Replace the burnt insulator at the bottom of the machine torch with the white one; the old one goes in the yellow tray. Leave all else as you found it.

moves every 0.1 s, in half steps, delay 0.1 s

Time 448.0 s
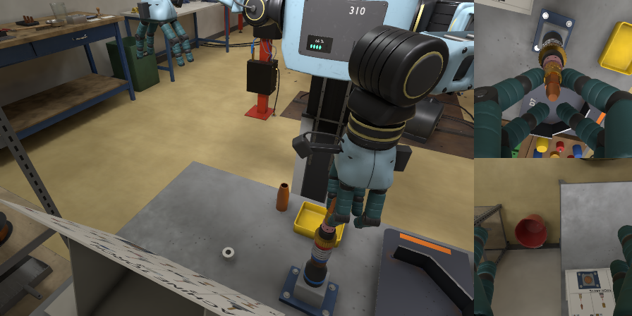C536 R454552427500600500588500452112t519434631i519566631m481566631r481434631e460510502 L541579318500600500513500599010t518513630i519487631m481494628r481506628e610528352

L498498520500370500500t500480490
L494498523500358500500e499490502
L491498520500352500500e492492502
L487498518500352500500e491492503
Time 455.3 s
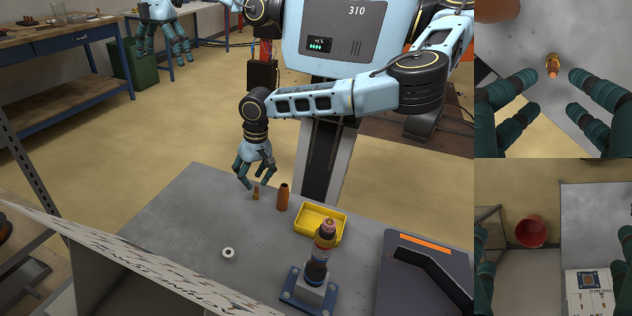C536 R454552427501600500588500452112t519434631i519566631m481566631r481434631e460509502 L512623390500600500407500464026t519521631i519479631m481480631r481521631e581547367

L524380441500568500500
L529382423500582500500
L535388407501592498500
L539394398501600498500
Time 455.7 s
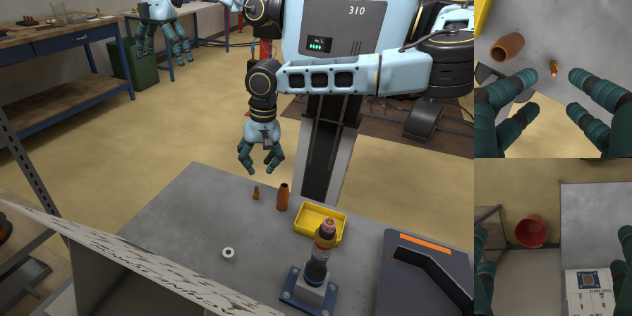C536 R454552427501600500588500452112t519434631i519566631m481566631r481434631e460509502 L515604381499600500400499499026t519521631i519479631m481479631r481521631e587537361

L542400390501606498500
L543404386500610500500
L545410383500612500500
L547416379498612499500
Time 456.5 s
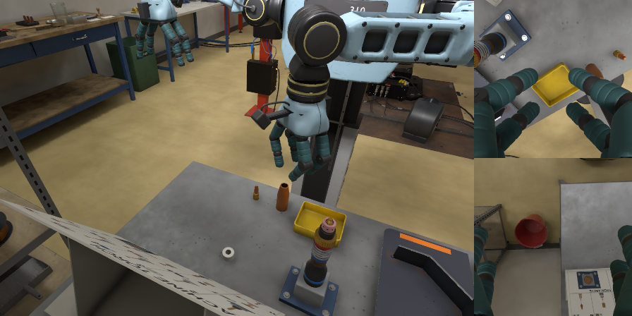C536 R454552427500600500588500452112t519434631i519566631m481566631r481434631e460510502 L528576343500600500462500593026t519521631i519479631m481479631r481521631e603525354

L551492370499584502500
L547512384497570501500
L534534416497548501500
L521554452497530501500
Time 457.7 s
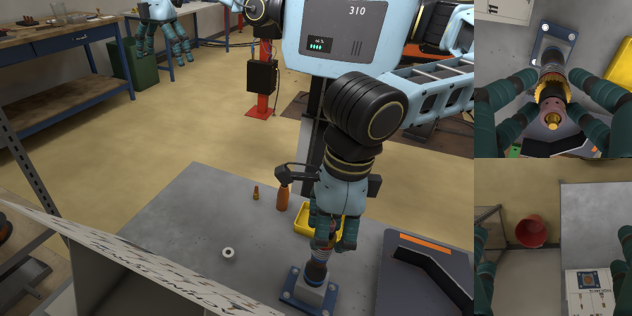C536 R454552427500600500588500452112t519434631i519566631m481566631r481434631e460510502 L536591318500600500515500599026t519521631i519479631m481479631r481521631e605533353

hold
L504498501t500496500i500504500m500505500r500496500
hold
Lt500496500r500496500
Lt500496500i500504500m500505500r500496500
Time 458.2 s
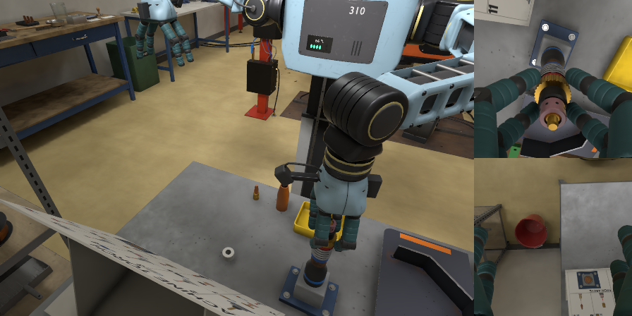C536 R454552427500600500588500452112t519434631i519566631m481566631r481434631e460510502 L536591318500600500515500599019t519518631i519482631m481483631r481518631e605533353

Lt500496500m500505500r500496500
Lt500496500i500504500m500505500r500496500
Lt500496500i500504500m500499500r500501500
Lt500497499i500505499m500506498r500494498
Lt499490495i500516493m500519491r500482492
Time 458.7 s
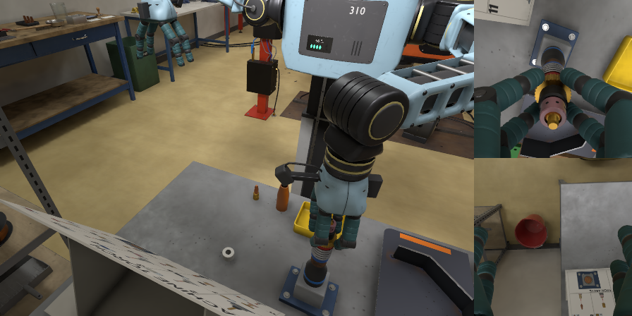C536 R454552427500600500588500452112t519434631i519566631m481566631r481434631e460510502 L536591318500600500515500599011t519513631i519485631m481485631r481516631e605533353

Lt499487494i500521490m500524488r500476489
L503498502500498500500r500479490
L503498502500484500500t500487494i500520490m500523488r500479489
L503498502500464500500t500485493i500522488m500525487r500477488
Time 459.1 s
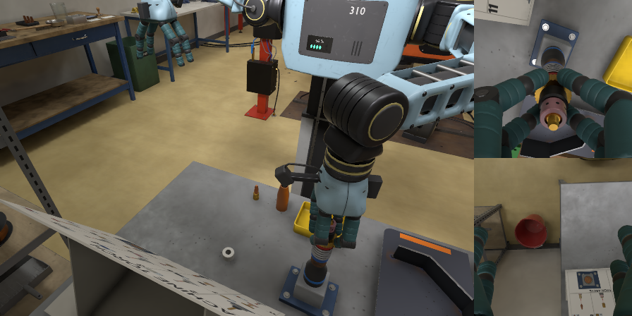C536 R454552427500600500588500452112t519434631i519566631m481566631r481434631e460510502 L536591318500600500515500599006t519511630i519489630m481489630r481512630e605533353

L503498502500426500500t499484492i500525486m500528485r500474486
L503496502500392500500t499483492i500527485m500528484r500473485
L503496502500368500500r500474485
L502496501500356500500
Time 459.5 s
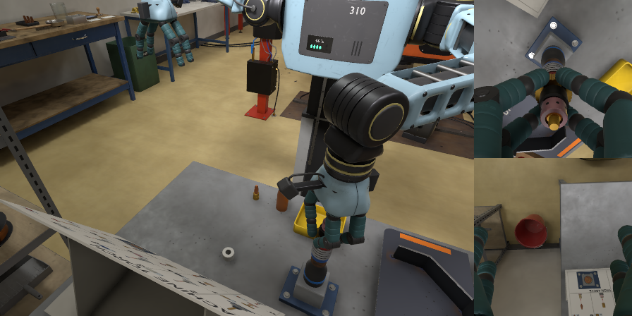C536 R454552427500600500588500452112t519434631i519566631m481566631r481434631e460510502 L536591318500600500465500594004t520509629i519489630m481491630r481510630e605533353

L502496501500352500500
L502496501500350500500
L502496501500350500500
L502496501500350500500
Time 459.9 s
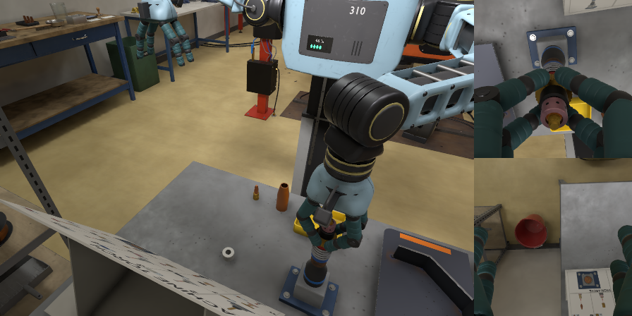C536 R454552427500600500588500452112t519434631i519566631m481566631r481434631e460510502 L536591318500600500412500547003t521509629i519489630m481491630r481510630e605533353

L502496501500350500500t498484491i500527484m500527483r500473484
Re499498497 L502496501500350500500e494492501
L503496499500350500500
L503496499500350500500
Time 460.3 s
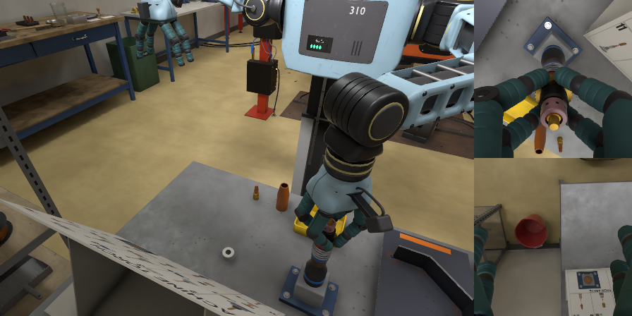C536 R454552427500600500588500452112t519434631i519566631m481566631r481434631e460510502 L536591318500600500410500457003t521508629i519489630m481491630r481510629e605532353

L503496499500350500500
L503496499500350500500
L503496499500350500500
L503496499500352500500
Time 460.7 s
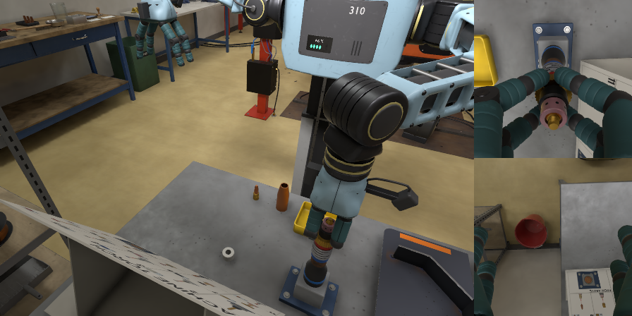C536 R454552427500600500588500452112t519434631i519566631m481566631r481434631e460510502 L536591318500600500461500408003t521508629i519489630m481491630r481510629e605532353

L503496499500352500500
L504496501500350500500
L504496501500350500500
L504496501500350500500
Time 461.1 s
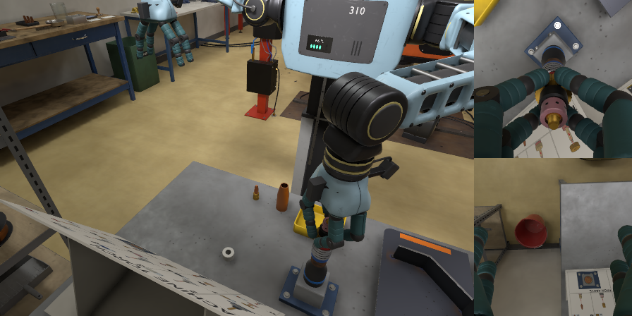C536 R454552427500600500588500452112t519434631i519566631m481566631r481434631e460510502 L536591318500600500541500409003t521508629i519489630m481491630r481510629e605532353

L504496501500350500500
L504496501500354500500
L504496501500376500500
L504496501500404500500
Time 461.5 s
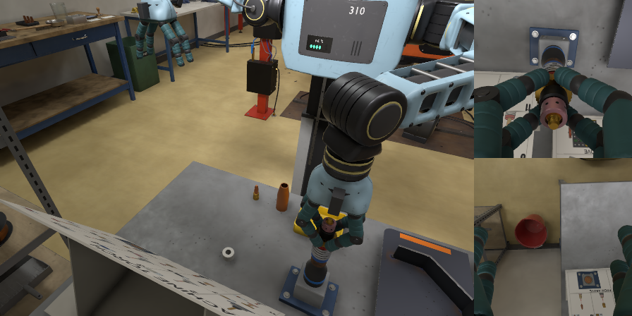C536 R454552427500600500588500452112t519434631i519566631m481566631r481434631e460510502 L536591318500600500597500476003t521508629i519489630m481491630r481510629e605532353

L503496502500440500500
hold
Lt498486493i500524487m500524486r500476487
Lt498490496i500519491m500519490r500481491
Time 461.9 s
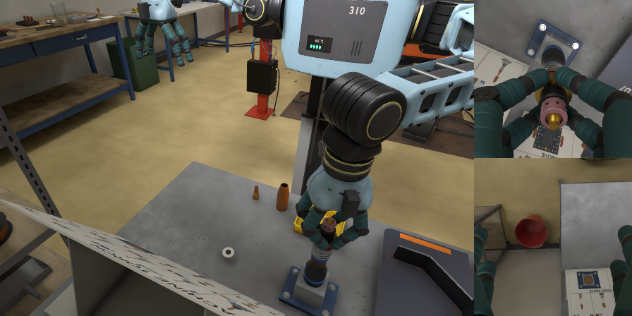C536 R454552427500600500588500452112t519434631i519566631m481566631r481434631e460510502 L536591318500600500600500502003t521509629i519489630m481491630r481510629e605532353

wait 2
Lt498489495
hold
L505496503
hold
Lt498488494i500521489m500521489r500479489
Lt498486493i500524487m500524486r500476487
L505494503t498484492i500526485m500526484r500474485
Lt498483492i500527484m500528483r500472484
hold
Lt499486493i500524486m500525485r500476486
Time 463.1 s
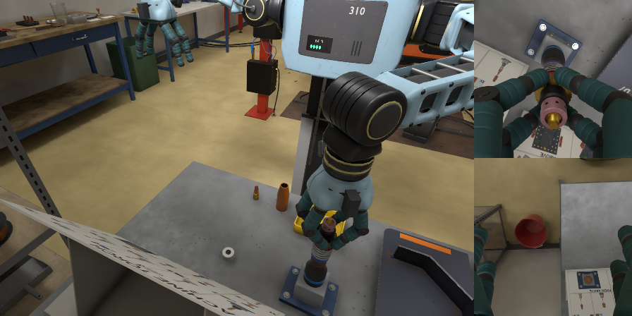C536 R454552427500600500588500452112t519434631i519566631m481566631r481434631e460510502 L536591318500600500600500502003t521508629i519489630m481491630r481510630e605531353

L505494503500504500500t499496497i500512494m500511494r500489494
L505496503500510500500t498508501i500497500m500495500r500504500
L505496503500522500500t498512502i500491501m500489501r500510501
L505496503500550500500t498512502i500491501m500488501r500510501
L505496503502590501500t498509501i500492501m500490501r500509501
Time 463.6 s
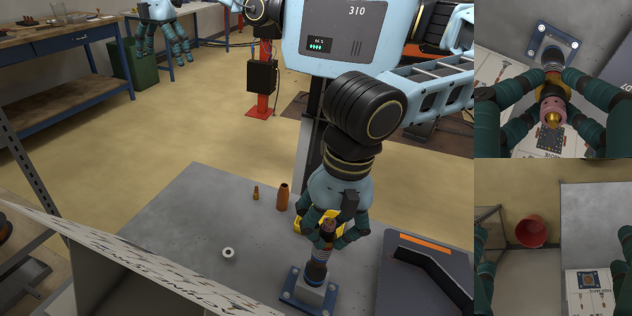C536 R454552427500600500588500452112t519434631i519566631m481566631r481434631e460510502 L536590318500600500600500491020t519519631i519482631m481482631r481517631e605531353

L503498502500626500500t499503500i500496500r500504500
L503500499500646500500t500499500i500499500m500499500r500501500
L503500499500654500500i500501500m500502500r500499500
L504500501500656500500
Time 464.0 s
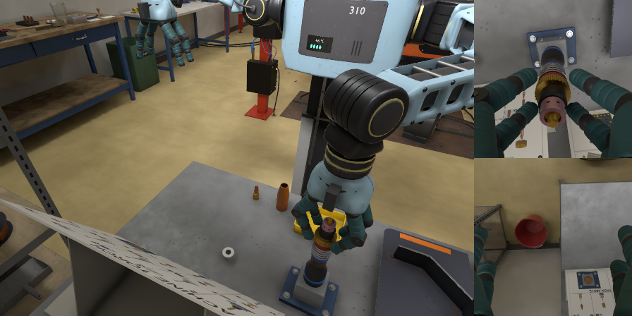C536 R454552427500600500588500452112t519434631i519566631m481566631r481434631e460510502 L536590318500600500568500426026t518521631i519479631m481478631r481521631e605532353

L503500502500658500500
L503500502500658500500
L503500502500658500500
L503498502500658500500
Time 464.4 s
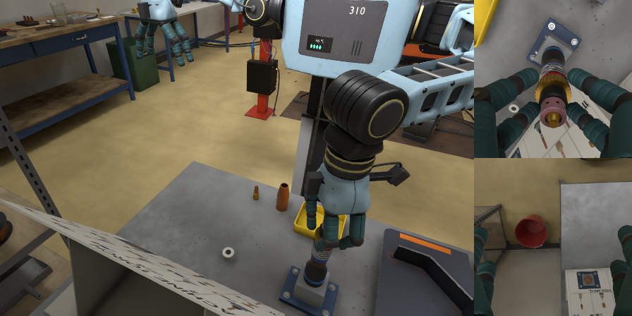C536 R454552427500600500588500452112t519434631i519566631m481566631r481434631e460510502 L536590318500600500498500400024t519520631i519480631m481480631r481520631e605532353

L503498502500658500500
L504498501500658500500
L504500501499658502500
L504500501499658502500
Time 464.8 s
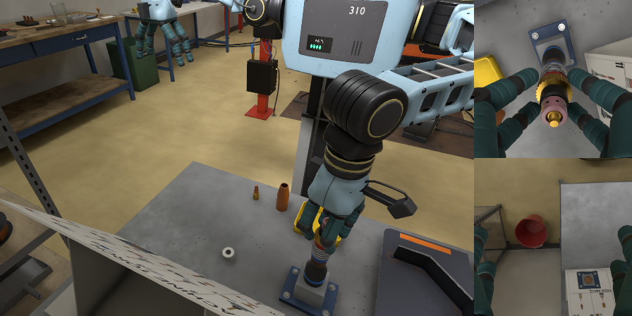C536 R454552427500600500588500452112t519434631i519566631m481566631r481434631e460510502 L536590318500600500415500447024t519520631i519480631m481480631r481520631e605532353

L502498501500658500500
L502498501500658500500
L502498501500658500500
L504500501500658500500
